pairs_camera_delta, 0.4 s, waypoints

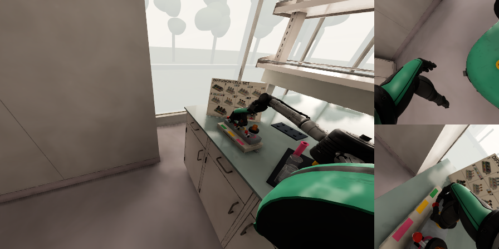R 292 3 749, -6 83 55, -59 -47 65, 3, tips 18 34 105, 18 59 108, 7 45 64, -10 42 57, -22 41 52. L -360 856 338, -12 92 37, 47 38 -80, 96, tips 15 12 123, 21 -106 124, 4 -106 125, -13 -107 122, -28 -104 102. Base. Head -32 28. Camera 1338, 5 -84 -54

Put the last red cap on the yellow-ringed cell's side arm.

R: position x=+0 y=+6 z=+4 rotation rx=-0.5 ry=-0.4 rz=-0.3 grip=-3 thumb thumb_x=+0 thumb_y=+1 thumb_z=-1 index index_x=+1 index_y=-5 index_z=-2 middle middle_x=+0 middle_y=+0 middle_z=+0 ring ring_x=+0 ring_y=-1 ring_z=+0 little little_x=+0 little_y=+0 little_z=+0 | L: position x=+0 y=+0 z=+0 | base forward=+0 left=+0 turn_left=+0.0
